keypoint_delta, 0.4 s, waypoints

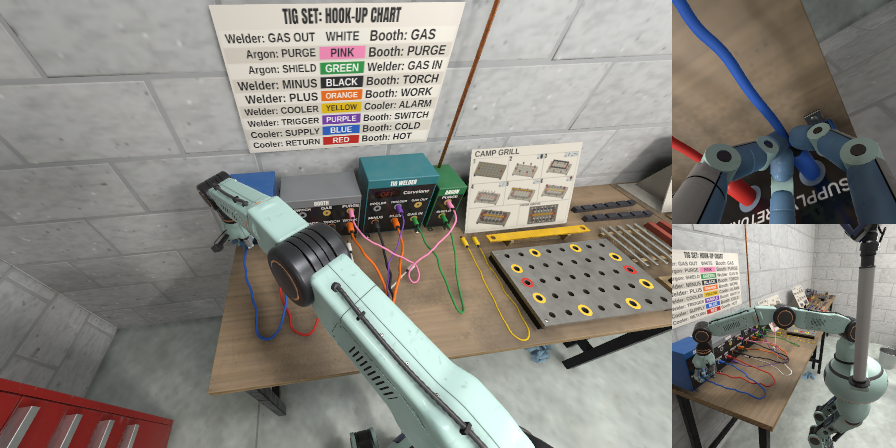R -288 615 509, -2 99 17, -61 -15 78, 1, tips 0 -5 147, 13 6 147, -6 2 143. Base. Head -8 46. Camera 685, 0 72 70, 100 0 0

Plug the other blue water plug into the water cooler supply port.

R502499495515504482483496523t500527481i468483474m524488480 B500500500
